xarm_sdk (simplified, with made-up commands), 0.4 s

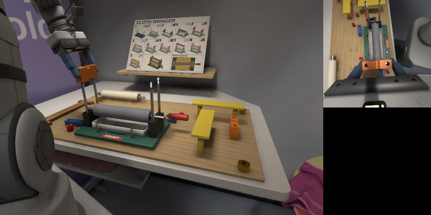R 348 263 202, 14 -44 -89, -95 -32 1, 76. Camera 41 -282 299, 73 58 -36, 62 -79 -2
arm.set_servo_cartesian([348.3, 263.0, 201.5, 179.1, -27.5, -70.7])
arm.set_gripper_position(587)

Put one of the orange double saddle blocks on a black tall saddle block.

arm.set_servo_cartesian([348.3, 263.1, 188.4, 179.1, -27.4, -70.7])
arm.set_gripper_position(499)
